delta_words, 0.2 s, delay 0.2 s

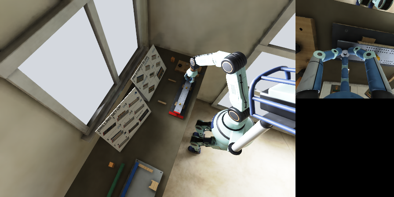R 355 1175 823, 1 100 -1, -71 0 -71, 18, tips 0 -17 146, 16 9 146, -14 9 146. Base. Camera 1238, -3 88 47, 100 3 0

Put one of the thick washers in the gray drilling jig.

R down 4 close 15t500507497i489494494m509496495 B500500500
